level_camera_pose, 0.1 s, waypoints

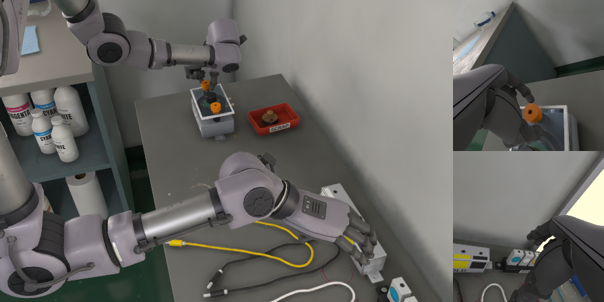R 164 654 501, 29 95 5, 93 -27 -24, 96, tips 15 -12 123, 26 105 124, 5 106 125, -16 106 122, -40 102 103. L -97 738 1157, 0 100 0, 73 0 -68, 22, tips 15 -21 124, 23 -73 125, 5 -44 74, -11 -40 66, -27 -38 59. Base. Camera 838, -3 66 75, 100 5 0
R541664375529595505593473476096t500500500i500500500m500500500r500500500l500500500 L476685539500600500573500432022t500500500i500500500m500500500r500500500l500500500 B500500500

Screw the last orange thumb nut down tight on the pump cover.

R541664375529596505593473476096 L476685539500600500573500432023i500499500m500500499l500500499 B501500500
